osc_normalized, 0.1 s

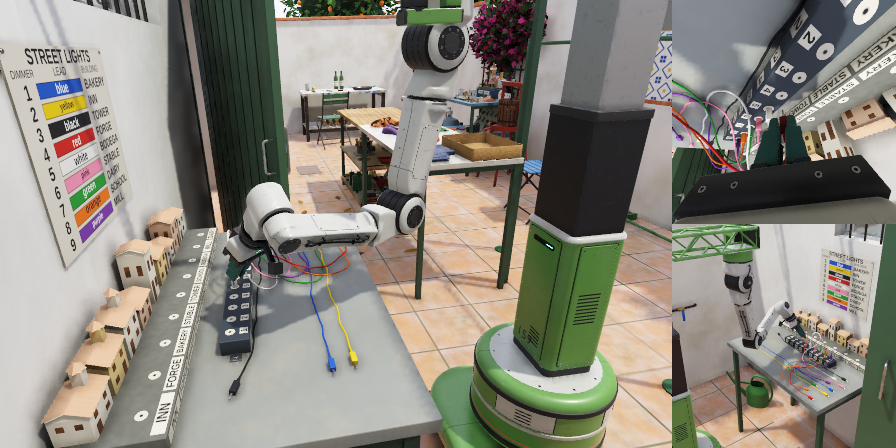R 800 67 107, 42 -40 -82, 69 72 0, 11. Base. Camera 681 929 562, -12 -92 -38, -99 15 -3

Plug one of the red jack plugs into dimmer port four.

[0.006, -0.001, -0.037, 0.000, 0.000, 0.000, 1.00, 0.000, 0.000, 0.000]
